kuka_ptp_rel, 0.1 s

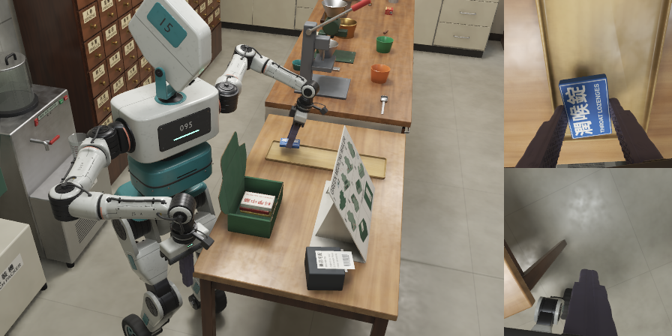R joints 95 48 -91 93 93 -93 -136, 500 -260 942, 0 0 -100, 1 -100 0, 0. L joints 81 131 -100 107 95 -87 15, 66 581 853, -19 -17 -97, 65 -76 0, 54. Torso joints 342. Base. Camera 1352 -806 2033, -60 55 -58, 66 75 2

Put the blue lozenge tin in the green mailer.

R: PTP_REL {A1 0.12, A2 -0.09, A3 0.04, A4 -0.14, A5 0.09, A6 -0.15, A7 -0.03}
L: PTP_REL {A1 -0.98, A2 -0.31, A3 2.77, A4 3.97, A5 1.41, A6 -1.47, A7 4.04}
L: GRIP(44.0)
SET_torso({t1 -1.3})
